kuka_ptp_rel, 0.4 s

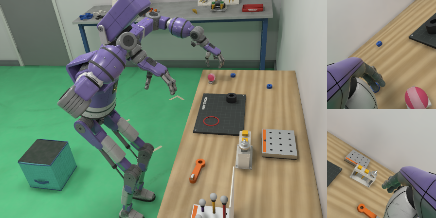R joints 135 72 -67 126 -93 97 -127, 423 -257 351, 0 0 -100, 100 0 0, 96, tips 15 -12 123, 21 106 124, 4 106 125, -13 107 122. L joints 93 94 -78 102 83 -40 9, 464 475 93, 0 0 -100, -100 5 0, 59, tips 15 -10 124, 24 -83 126, 6 -84 125, -10 -40 66. Torso joints 412. Base. Camera 888 -1246 970, -35 76 -55, 93 35 -12

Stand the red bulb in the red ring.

R: PTP_REL {A1 0.66, A2 -0.40, A3 0.37, A4 -0.39, A5 0.36, A6 0.62, A7 -0.02}
L: PTP_REL {A1 0.90, A2 0.48, A3 -0.48, A4 9.80, A5 -12.12, A6 -2.55, A7 17.40}
L: GRIP(59.2)
SET_torso({t1 -3.7})
